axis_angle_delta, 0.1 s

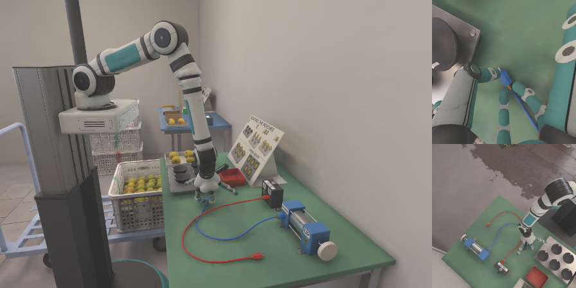R 491 -53 849, 5 42 -91, -31 -86 -41, 30, tips 0 -22 145, 112 -37 130, 14 19 146, -14 19 146, -111 -35 131. Base. Camera 473 -1021 1401, 5 95 -31, 100 -5 0

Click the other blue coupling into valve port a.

position: 0.0 -0.1 -1.2; rotation: -0.10 -0.94 -0.31 0.1; gripper: 2.6; thumb: 0.0 0.0 0.1; index: 0.1 0.0 -0.1; middle: 0.0 0.0 0.1; ring: 0.0 0.0 0.1; little: -0.2 -0.1 -0.2
base: 0.0 0.0 0.0
